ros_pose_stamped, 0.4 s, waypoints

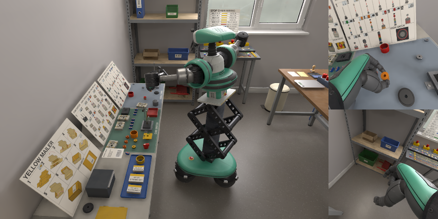R 480 -400 321, 30 24 -92, 62 -78 0, 43, tips 15 7 124, 15 86 125, 6 44 74, -10 40 66, -21 39 60. L 551 142 72, 31 -24 -92, -62 -79 0, 10, tips 15 -28 124, 15 -63 125, 7 -44 67, -10 -41 59, -22 -41 54. Base. Camera -600 1348 942, 53 -65 -55, -78 -63 -1
right_pose: {position: {x: 0.4800, y: -0.4003, z: 0.3209}, orientation: {x: -0.925, y: -0.324, z: -0.187, w: 0.066}}
right_gripper: {position: 0.0425}
right_thumb: {thumb_x: 0.0154, thumb_y: 0.0073, thumb_z: 0.1244}
right_index: {index_x: 0.0149, index_y: 0.0859, index_z: 0.1255}
right_middle: {middle_x: 0.0064, middle_y: 0.0438, middle_z: 0.0739}
right_ring: {ring_x: -0.0101, ring_y: 0.0400, ring_z: 0.0662}
right_little: {little_x: -0.0211, little_y: 0.0389, little_z: 0.0597}
left_pose: {position: {x: 0.5505, y: 0.1416, z: 0.0722}, orientation: {x: 0.926, y: -0.321, z: 0.190, w: 0.066}}
left_gripper: {position: 0.0100}
left_thumb: {thumb_x: 0.0150, thumb_y: -0.0284, thumb_z: 0.1242}
left_index: {index_x: 0.0152, index_y: -0.0628, index_z: 0.1254}
left_middle: {middle_x: 0.0067, middle_y: -0.0440, middle_z: 0.0667}
left_ring: {ring_x: -0.0096, ring_y: -0.0407, ring_z: 0.0593}
left_little: {little_x: -0.0217, little_y: -0.0409, little_z: 0.0536}
base: {forward: 0.0000, left: 0.0000, turn_left: 0.000}

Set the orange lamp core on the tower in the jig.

right_pose: {position: {x: 0.4799, y: -0.4007, z: 0.3212}, orientation: {x: -0.925, y: -0.323, z: -0.187, w: 0.066}}
right_gripper: {position: 0.0422}
right_thumb: {thumb_x: 0.0154, thumb_y: 0.0072, thumb_z: 0.1244}
right_index: {index_x: 0.0149, index_y: 0.0855, index_z: 0.1255}
right_middle: {middle_x: 0.0064, middle_y: 0.0438, middle_z: 0.0735}
right_ring: {ring_x: -0.0102, ring_y: 0.0399, ring_z: 0.0661}
right_little: {little_x: -0.0215, little_y: 0.0388, little_z: 0.0597}
left_pose: {position: {x: 0.5837, y: 0.0832, z: 0.1733}, orientation: {x: 0.926, y: -0.322, z: 0.188, w: 0.066}}
left_gripper: {position: 0.0000}
left_thumb: {thumb_x: 0.0152, thumb_y: -0.0339, thumb_z: 0.1230}
left_index: {index_x: 0.0154, index_y: -0.0572, index_z: 0.1242}
left_middle: {middle_x: 0.0066, middle_y: -0.0439, middle_z: 0.0663}
left_ring: {ring_x: -0.0096, ring_y: -0.0410, ring_z: 0.0589}
left_little: {little_x: -0.0215, little_y: -0.0411, little_z: 0.0532}
base: {forward: 0.0000, left: -0.0001, turn_left: 0.000}
